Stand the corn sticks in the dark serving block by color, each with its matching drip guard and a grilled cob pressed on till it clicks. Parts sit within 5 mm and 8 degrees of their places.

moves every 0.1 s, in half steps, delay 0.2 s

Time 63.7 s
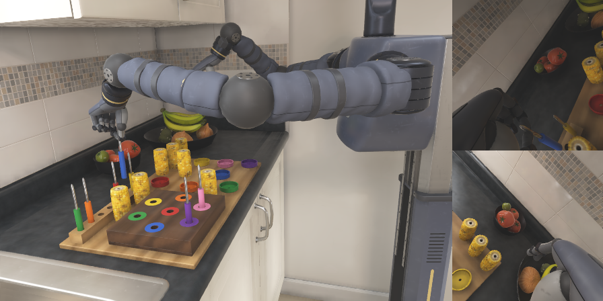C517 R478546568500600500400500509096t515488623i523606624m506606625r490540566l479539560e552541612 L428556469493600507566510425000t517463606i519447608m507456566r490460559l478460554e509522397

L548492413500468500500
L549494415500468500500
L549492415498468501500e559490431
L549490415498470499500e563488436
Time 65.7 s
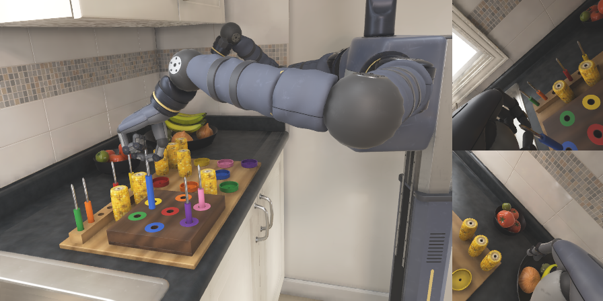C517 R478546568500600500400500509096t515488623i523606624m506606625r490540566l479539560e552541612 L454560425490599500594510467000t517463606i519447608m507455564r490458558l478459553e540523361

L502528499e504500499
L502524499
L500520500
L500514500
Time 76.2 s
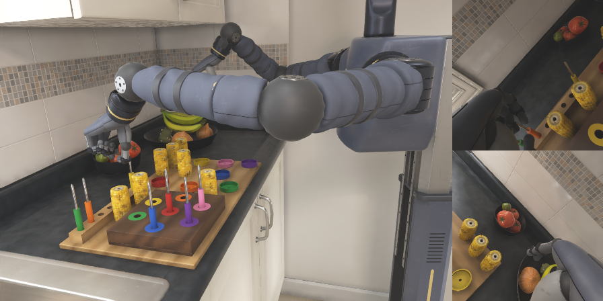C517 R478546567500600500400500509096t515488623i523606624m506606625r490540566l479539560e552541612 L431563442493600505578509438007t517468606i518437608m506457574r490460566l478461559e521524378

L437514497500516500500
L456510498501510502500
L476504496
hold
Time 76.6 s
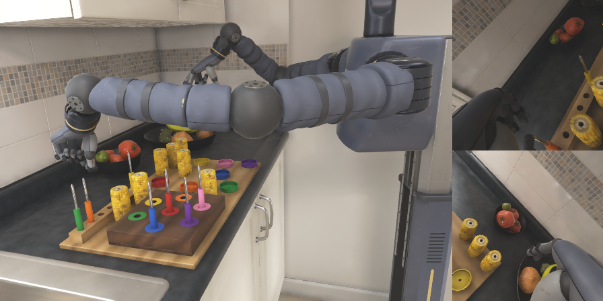C517 R478546568500600500400500509096t515488623i523606624m506606625r490540566l479539560e552541612 L414566442494600508566510426007t517468606i518437608m506457574r490460566l479461560e508528401

hold
hold
hold
hold
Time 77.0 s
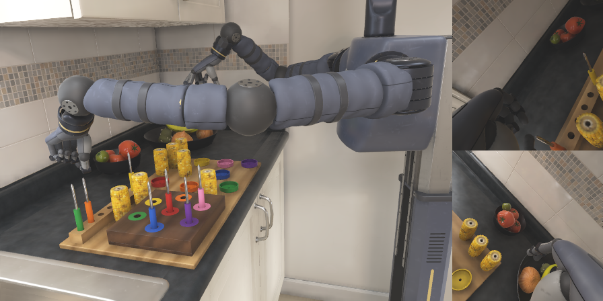C517 R478546567500600500400500509096t515488623i523606624m506606625r490540566l479539560e552541612 L413566441494599508566510426007t517468606i518437608m506457574r490460566l479461560e507528402

L500514500
L502526499
L502536499
L499542498
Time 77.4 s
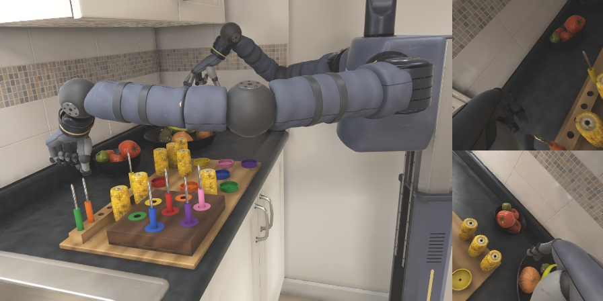C517 R478546568500600500400500509096t515488623i523606624m506606625r490540566l479539560e552541612 L413569441494600508566510426007t517468606i518437608m506457574r490460566l479461560e507530402

L500538500
L501526502
L501514502
hold
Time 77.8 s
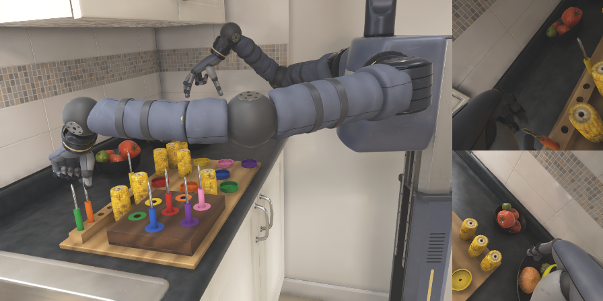C517 R478546567500600500400500509096t515488623i523606624m506606625r490540566l479539560e552541612 L413576441493599508566510426007t517468606i518437608m506457574r490460566l479461560e507533402

hold
Lt500496500i500504500
Li500505500
Lt500496500
Li501505500
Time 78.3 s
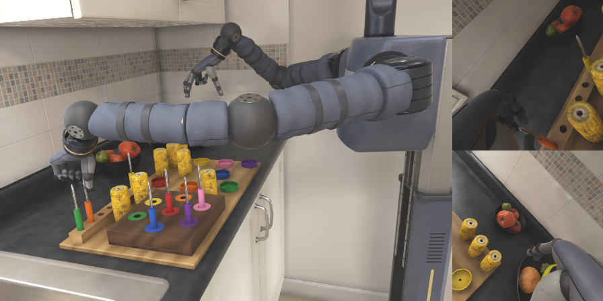C517 R478546568500600500400500509096t515488623i523606624m506606625r490540566l479539560e552541612 L413578441493599508566510426004t517467606i518439608m506457574r490460566l479461560e507534402

Li500505500
Lt500499500i500505500
Lt500498500i500505500
Lt500501499i500501499
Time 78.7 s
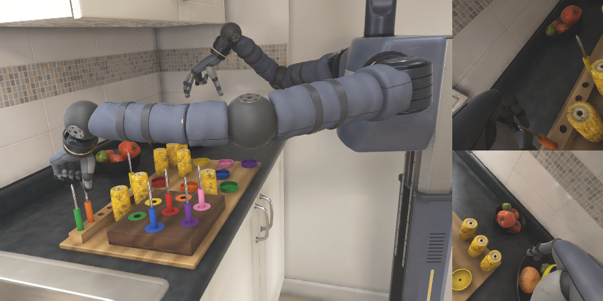C517 R478546568500600500400500509096t515488623i523606624m506606625r490540566l479539560e552541612 L413578441493599508566510426000t517464606i519444608m507457574r490460566l479461560e507534402

Lt501498499i501502498m500500498r500499498l500500498
Lt501498498m500500497r500500497
L500498500t501497499i501503499m500500497r500500497l501500497
L500486500i500503499m500500497r500500497
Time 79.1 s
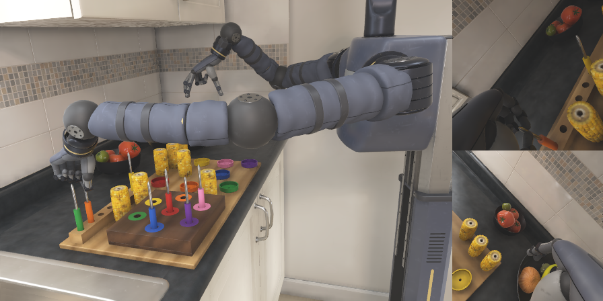C517 R478546568500600500400500509096t515488623i523606624m506606625r490540566l479539560e552541612 L413578441493599508566510426000t517464606i519446607m507456573r490460565l479461559e507534402

L500470500t500497499m500500497r500500497l501499498e499478498
L502452499m500500497r500500497l500500498
L502440499t500496499i500503499m500500497r500500497l500500498
L502424501i501504498m500500497r500499498l500500498
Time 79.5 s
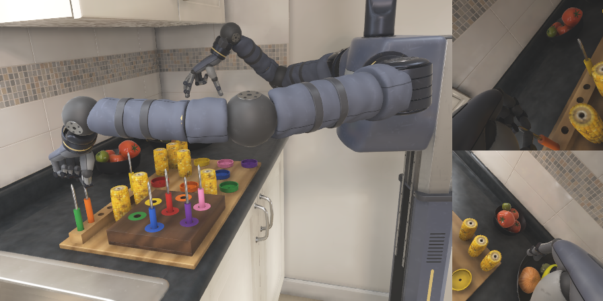C517 R478546568500600500400500509096t515488623i523606624m506606625r490540566l479539560e552541612 L413575441493599508566510426000t518464606i519447608m507456569r490460562l479461556e507532402

L510414506498496501500l500499498
L530426512498490501500
L553446518500486500500t501496498m500499499r499499499l500499499
L569466524500480500500e539474426
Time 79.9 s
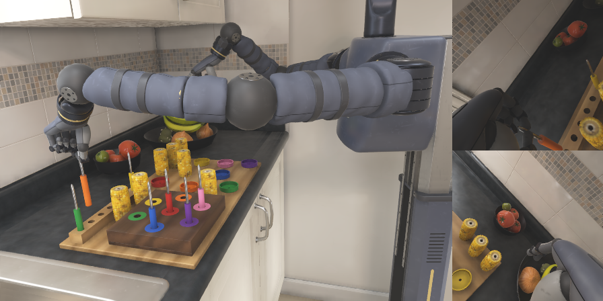C517 R478546568500600500400500509096t515488623i523606624m506606625r490540566l479539560e552541612 L415557442493600507568510427000t517463606i519447608m507456566r491459559l479460553e509522398

L581484529500476500500e542474430
L591496534500472500500e543478438
L596500539500470500500e538478452
L596498539500472500500
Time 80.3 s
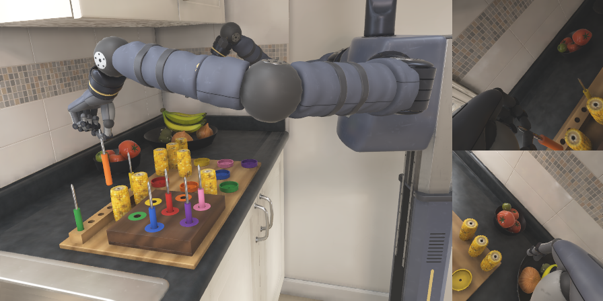C517 R478545567500600500400500509096t515488623i523606624m506606625r490540566l479539560e552541612 L428550446491600505577510437000t517463606i519447608m507455565r490459558l478459553e516518386

L596498539499472498500
L593498536499474498500
L587498534499478498500
L570498528499484498500
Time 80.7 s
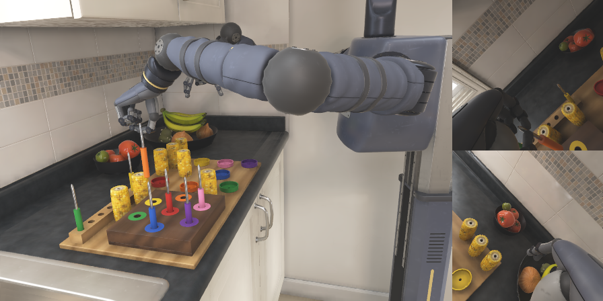C517 R478546568500600500400500509096t515488623i523606624m506606625r490540566l479539560e552542611 L449550454490599502589510456000t517463606i519447608m507455565r490459558l478459553e523514377

L549498519500490500500
L529500513
L510500506499498498500
hold
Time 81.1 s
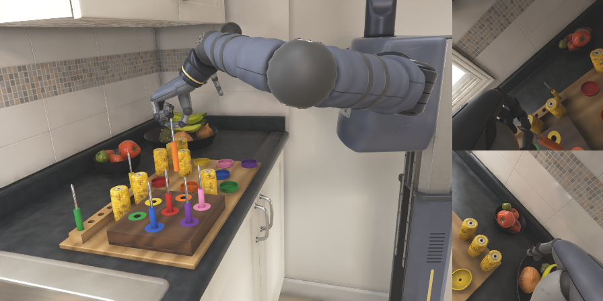C517 R478546568500600500400500509096t515488623i523606624m506606625r490540566l479539560e552541611 L465550460489599501594511467000t517463606i519447608m507455565r490459558l478459553e524512377

L500500500e502492499
hold
hold
hold
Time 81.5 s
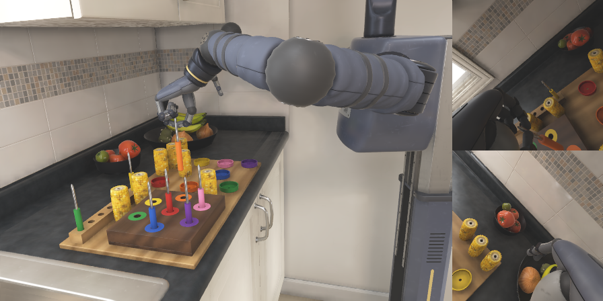C517 R478546567500600500400500509096t515488623i523606624m506606625r490540566l479539560e552541611 L466550461490599500594510468000t517463606i519447608m507455565r490459558l478459553e524511377

L500514500
L498532501
L498552501
L499564498
